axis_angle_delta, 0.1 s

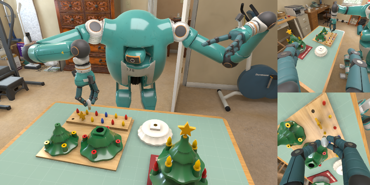R 428 -244 132, 0 0 -100, -75 66 0, 13, tips 0 -15 146, 12 15 147, -12 14 147. L 428 290 365, 19 -89 -41, -98 -19 -4, 126, tips 0 75 145, 12 -74 147, -12 -74 147. Base. Camera 1129 -82 553, -87 8 -48, 8 100 1

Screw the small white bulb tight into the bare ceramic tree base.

right position: 1.5 4.8 0.1; rotation: 0.25 0.10 0.96 2.6; gripper: 0.0; thumb: 0.0 0.9 -0.3; index: 0.0 -0.8 -0.3; middle: 0.0 -0.6 -0.3
left position: 0.0 0.0 0.0; rotation: -0.99 -0.13 0.08 0.1
